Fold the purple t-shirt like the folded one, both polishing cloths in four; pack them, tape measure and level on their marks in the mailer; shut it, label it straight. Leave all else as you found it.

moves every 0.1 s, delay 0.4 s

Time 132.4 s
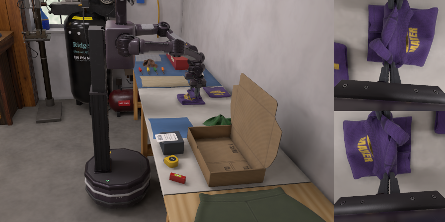C525 R562703754499599510598499518003e520602692 L556703787502599489402500483003e496599830

R467491492e499494484 L467492493e492492511
R467494492e499495485 L466494492
R467497492e499498486 L467496493
R466499492e498499489 L467498493
R465500492 L465500492
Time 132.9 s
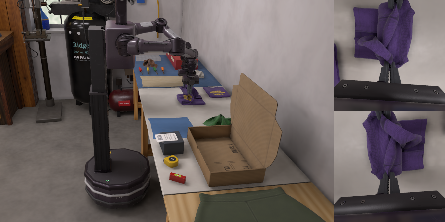C525 R547697751499599510598499518003e520598681 L541698784502599490402501483003e491594839

R465500492 L464500492
R463500492 L464500492
R463502491 L463502492e496501506
R465502492 L465502492e498500503
R469503493 L468503492
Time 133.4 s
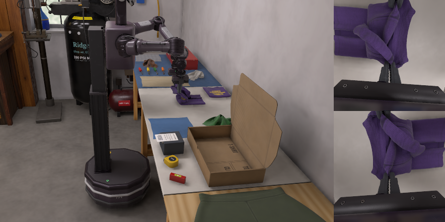C525 R529696748499599510598499518003e518597674 L523696781502599489402501483003e487594846

R472504493 L471504493
R474505493 L474506494
R476508494 L476508495
R477513495 L477512495
R478516495 L478515495
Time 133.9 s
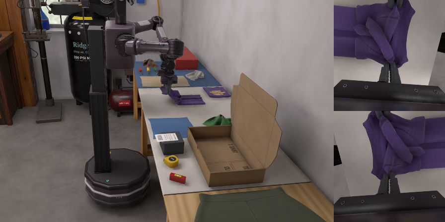C525 R510698745499599510598500518003e518599671 L504698778502599490402500483003e485595848

R480516496 L481516495e504511496
R483515496 L483515496e505508495
R487512496 L487512497e504508497
R492507498 L492508498
R496503499 L496504499
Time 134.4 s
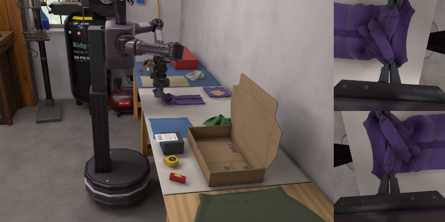C525 R497704742498600510598500518003e518605672 L491704776502599490402500483003e487601847

R498501500
hold
hold
hold
hold
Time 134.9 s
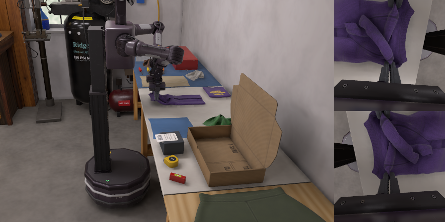C525 R493709742498599510598500518003e518609673 L487709775502599490402500483003e488604846

hold
L500499500
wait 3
R497501499 L497502499
R494504498 L494504499
R491507497e501503501 L491507498
R490509497e500505503 L489509498
R490510497e500507502 L489510498
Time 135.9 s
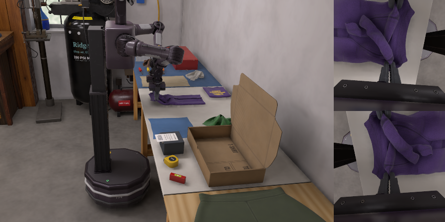C525 R493709742498599510598500518003e518609673 L487709775502599490402500483003e488604846

R491510498 L491510498
R493509498 L493509498
R494508498 L494508499
R495506499 L495506499
R497505500 L496505499
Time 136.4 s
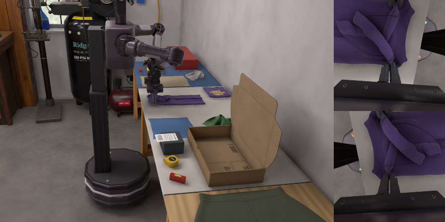C525 R488714741498599510598500518003e518612674 L482714774502599490402500483003e488608845

hold
R499500499
hold
hold
R499500500500500500517
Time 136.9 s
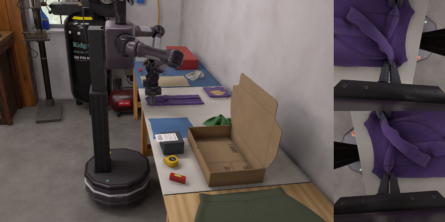C525 R486718740498599510598500518003e518615675 L480718774502599490402500483003e488611844

hold
R499499500
hold
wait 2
R499499500500500500520
hold
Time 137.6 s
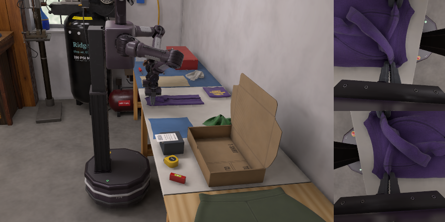C525 R486718740498599510598500518010e518615675 L480718774502599490401500483003e488611844

R499498500
R500493499
R502488499
R504483499
R505480498
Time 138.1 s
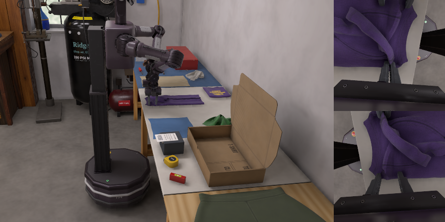C525 R486718740498599510598500518040e518615675 L480718774502599490401500483003e488611844

R506482499
R508485500
R510489503501500500500e500489495
R513493505e500490498
R517496507501500500500
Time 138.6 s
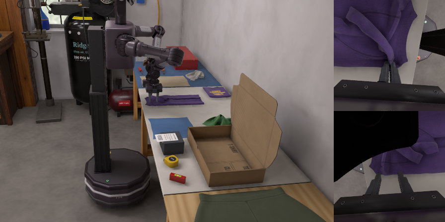C525 R488710740498599510598500518040e518609672 L480718774502599490402500483003e488611844

R520496509
R520497509501500500500
R519497509
R515497507501500500500
R509498505501500500500
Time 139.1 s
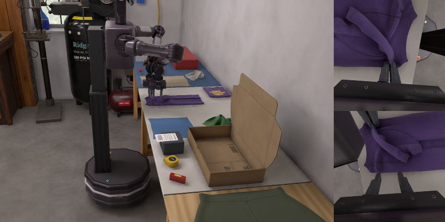C525 R496705742498599512598500518040e517605670 L480718774502599490402500483003e488611844

R504499502501500500500
hold
R499500500
hold
hold
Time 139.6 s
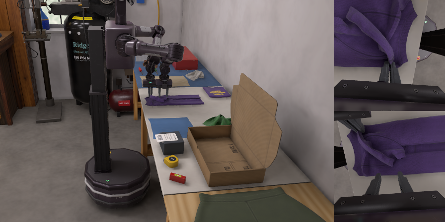C525 R505704745498599513598500518040e517604670 L480718774502599490402500483003e488611844

hold
R499499500500500500493 L499500500500500500517
hold
hold
hold
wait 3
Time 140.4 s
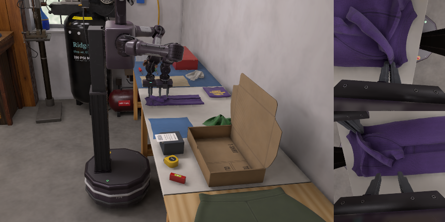C525 R505704745498599513598500518033e517604670 L480718774502599489402500483003e488611845

hold
R499500499500500500493 L499499499500500500520
L499498499
R499499500500500500487 L499495500
R499499500 L499492502
R499500501500496499489 L499487503
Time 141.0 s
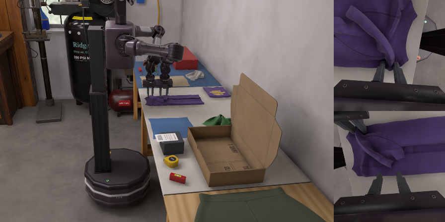C525 R505704745498599513598500518033e517604670 L480718774502599490402500483027e488611845

R499501502498489499500 L498482504
R500501504497484498496 L498480506e495483507
R500501507497482498500 L498482508
R500502509497482498497e504495524 L497486510499500500500
R500503511497482498500e503495526 L495489514497500500500
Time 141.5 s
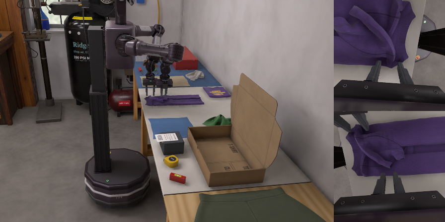C525 R505704746498599513597499522017e518604672 L480713775502599489401500483040e487607847

R500503511497482498500 L494491519496500499500e466498532
R500502510497482498500 L493493523496500498500e455504536
R501501508497482497497 L493494521496500499500e452508533
R501501505497482497500 L494496516496500499500e457507525
R500502502497486499500 L496498509497500499500e471504515
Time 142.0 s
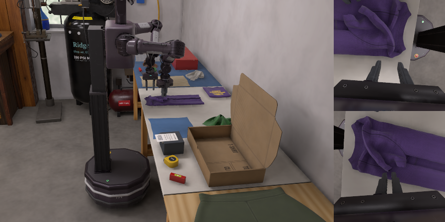C525 R506706750498600506584499554010e520602684 L479705781502599486402500483040e477602858

R499501501498492500500
R500501503500496500500 L501499499
R499504505500497501500 L500500499
R498505508499497501500
R498506509499497500500
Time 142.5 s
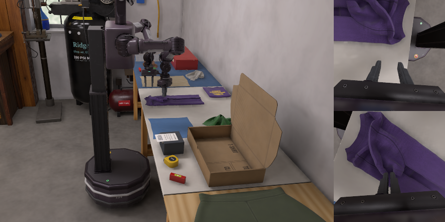C525 R506707754500600499564501577005e520600693 L476703790504598479402500483040e459604870

R498507509499497500500
R499507508499497500500
R499507506500497501500
R499507503500497501500
R499507501499497500500
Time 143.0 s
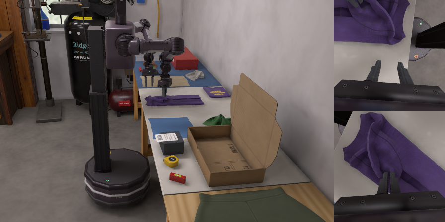C525 R506710758499600498559503581005e520602699 L477703790504598480402500483040e459604870

R499508500
R499509499500500500497
R499509499
R499508499
R499506499501500500507
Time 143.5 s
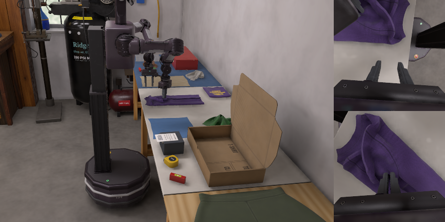C525 R506714761498600496554505584005e519605703 L477703790504598480402500483040e459604870

R500504499
hold
hold
hold
hold
